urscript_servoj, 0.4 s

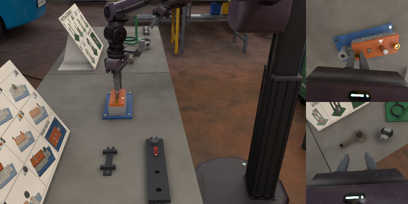R joints 75 86 -77 128 -71 -32 -34, 463 -370 200, 51 -19 -84, -34 -94 0, 45. L joints 92 22 -114 68 -68 10 126, 575 156 79, 0 0 -100, 21 98 0, 12. Torso joints 783. Base. Camera 369 1248 576, 5 -89 -46, -100 -6 0
servoj([1.3012, 1.4938, -1.3516, 2.2273, -1.2366, -0.5499, -0.5860]) # right
rq_move(151) # right
servoj([1.5992, 0.3875, -1.9953, 1.1936, -1.1845, 0.1726, 2.1939]) # left
rq_move(226) # left
set_torso([0.783])
set_base([0.000, 0.000, 0.0000])

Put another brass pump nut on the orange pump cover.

servoj([1.3014, 1.4913, -1.3516, 2.2264, -1.2385, -0.5508, -0.5843]) # right
servoj([1.6714, 0.3615, -2.1359, 1.2286, -1.0869, 0.2560, 1.5970]) # left
rq_move(255) # left
set_base([0.000, 0.000, 0.0006])
